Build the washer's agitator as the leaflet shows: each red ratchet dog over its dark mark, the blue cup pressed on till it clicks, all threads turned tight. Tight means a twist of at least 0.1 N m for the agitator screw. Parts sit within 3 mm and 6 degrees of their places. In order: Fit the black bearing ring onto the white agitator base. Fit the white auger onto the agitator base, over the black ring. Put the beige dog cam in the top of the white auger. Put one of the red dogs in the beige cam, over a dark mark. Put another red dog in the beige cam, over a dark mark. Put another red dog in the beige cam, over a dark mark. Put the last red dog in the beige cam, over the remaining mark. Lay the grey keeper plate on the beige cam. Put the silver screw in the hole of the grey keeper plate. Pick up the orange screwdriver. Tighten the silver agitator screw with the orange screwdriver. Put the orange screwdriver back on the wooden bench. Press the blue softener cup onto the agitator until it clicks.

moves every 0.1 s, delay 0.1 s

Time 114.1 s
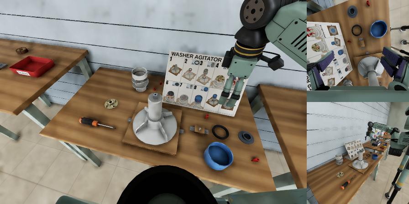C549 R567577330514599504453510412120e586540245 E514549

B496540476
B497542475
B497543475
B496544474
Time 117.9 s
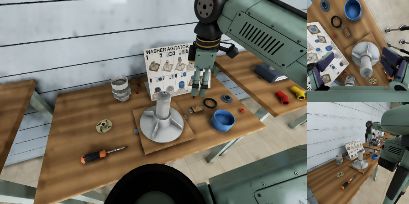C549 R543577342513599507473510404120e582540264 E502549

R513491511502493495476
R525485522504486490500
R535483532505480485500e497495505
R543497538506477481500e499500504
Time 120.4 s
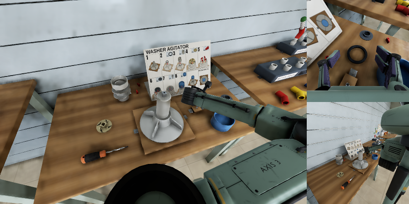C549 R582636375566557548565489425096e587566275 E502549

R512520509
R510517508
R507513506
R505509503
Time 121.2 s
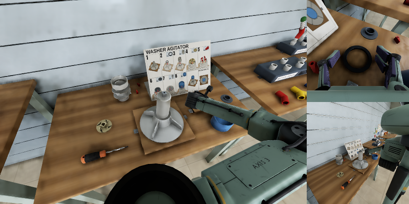C549 R588646379566557549565488425096e586571278 E502549

hold
hold
hold
hold
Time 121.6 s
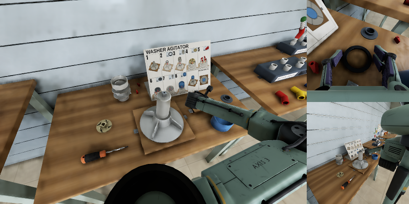C549 R588646379566557549565488425079e586571278 E502549

hold
hold
R500500500500500501493
R500500500500500501504
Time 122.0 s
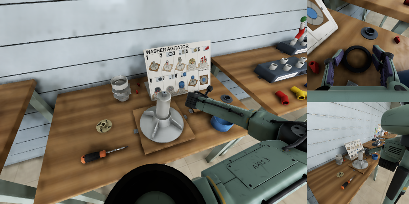C549 R588645379566557549565489425078e586571277 E502549

R500500500500500500500
Re499497502
hold
hold
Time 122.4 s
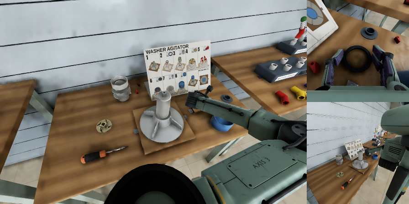C549 R588645380566557549565489425078e586570278 E502549

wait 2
R500495500
R500489500
R499476499502502503500
R497465498506505508500
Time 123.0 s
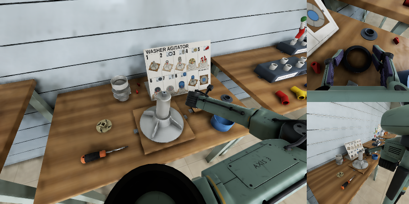C549 R588642379566557549565489425078e586568276 E502549

R492458496514513520500
R487456494522521533500
R484457493526527540500
R484461492525529540500e506520477
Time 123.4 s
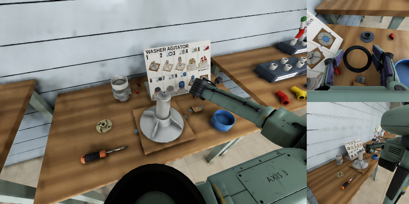C549 R584624377555567550544528415078e590569265 E502549

R482463492522532541500
R480465491520533542500
R478468489517533542500e501521493
R475468488514534543500
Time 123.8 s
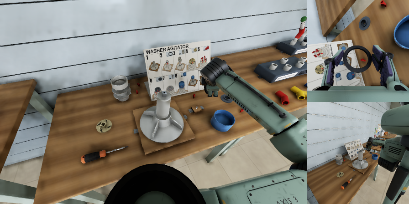C549 R577610374538577552485561422078e591576261 E502549

R474469488511535542500
R472471487509537543500e498519506
R471473487505536542500e498513507
R469473486503536543500e498510506
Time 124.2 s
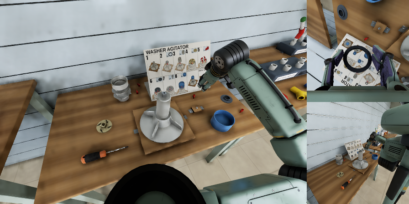C549 R565595368512583554413535465078e590585261 E502549

R468473485500537543500e498509507
R468476485497536543500e498509506
R467479485494536543500e498508506
R466480484491536544500e498509504
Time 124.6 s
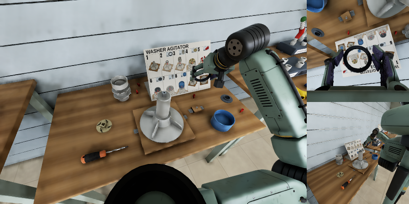C549 R551584361487583554405474518078e589589263 E502549

R466484484488535542500e498510504
R465486483486535543500e498511500
R463491483484533542500e498514497
R462494482481532543500e498517494
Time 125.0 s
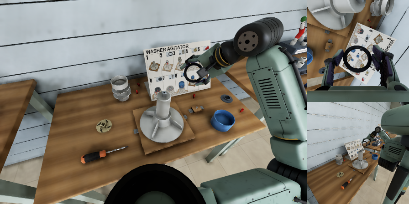C549 R537577354465577553457436564078e589593263 E502549

R462499481478530542500e497520492
R461503481476530542500e496524489
R463507482475527539500e495525488
R467509483476522535500e494526487
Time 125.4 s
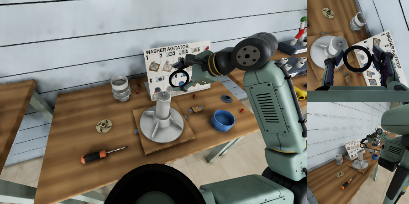C549 R521577346444565551527456586078e587602259 E502549

R477510488482515525500e494523490
R488509494490507513500e496515493
R495506498496503505500
hold
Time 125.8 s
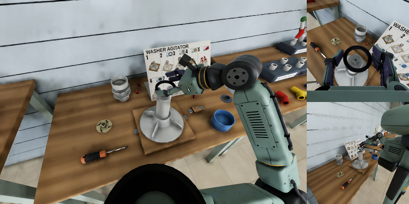C549 R512581342435558549552487584078e586608256 E502549

R500500500500500500500
hold
R500501500
R500505501
R500510501
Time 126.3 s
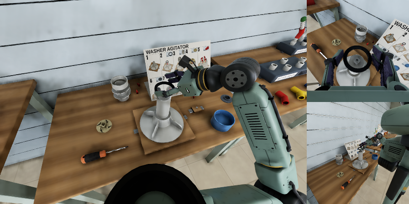C549 R512581342434557549553489584078e585609256 E502549

R500516500
R500520500
R500521500
R500521500501500501500
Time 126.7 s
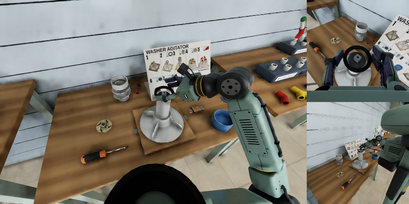C549 R512590342434557549553489584078e582616253 E502549

R501524499503500504500
R501528499504500505500e478537481
R501532500503500504500e477535481
R501535500501500502500e476531483
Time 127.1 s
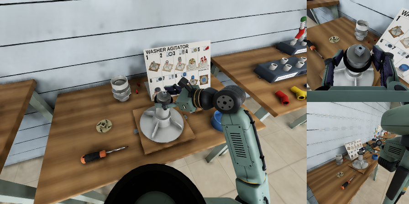C549 R512601342431550552554488584078e573631246 E502549

R501535499e477526485
R500533499
R500529500
R500523500
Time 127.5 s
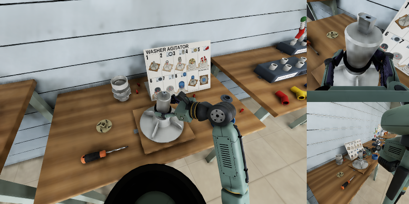C549 R512615342430549552554488584078e563642240 E502549

R501515500
R500509500500500500522
hold
hold
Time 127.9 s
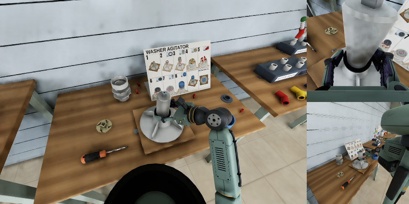C549 R512620342430550552554488584081e560645239 E502549

hold
hold
hold
hold
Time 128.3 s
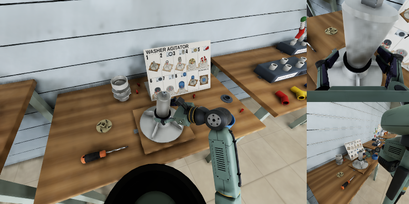C549 R512620342430550552554488584100e560644239 E502549

hold
R503498498
R507494495
R513489490
R518485486
R523480483
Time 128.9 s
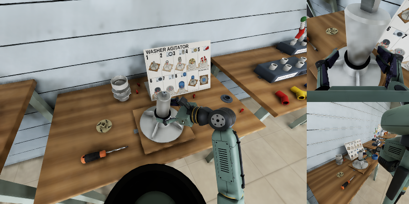C549 R516617339431550552554488583100e562642236 E502549

R525476482501499499500e515483489
R522470484507495493500e520478493
R517462487516490485512e524473500
R505456494525482475500e529467512
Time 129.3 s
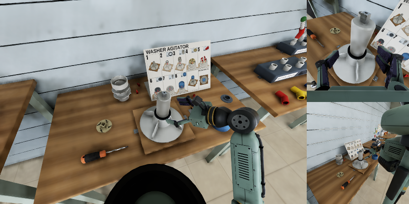C549 R526605332432551553549478585100e570633233 E502549

R494455501531477468500
R487455506534474464500
R484458509533473464500
R482461511533472463500e521458535
